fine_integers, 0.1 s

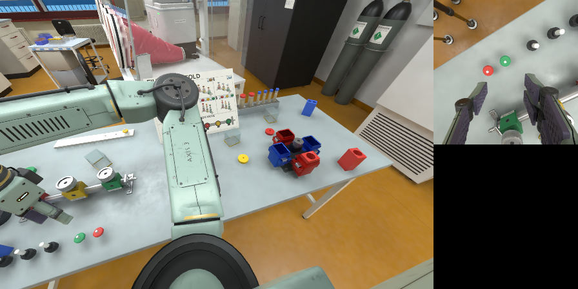R 486 323 152, 0 -1 -100, 49 87 -1, 53. Base. Head -17 46. Camera 233 -24 549, 67 -20 -72, -29 -96 0
48578,32253,15183,-7984,-30362,93,5330,0,0,0,-2981,8007

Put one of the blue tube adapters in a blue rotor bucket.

48826,37826,15083,-6921,-30628,-43,5330,4,-1,0,-2970,8007
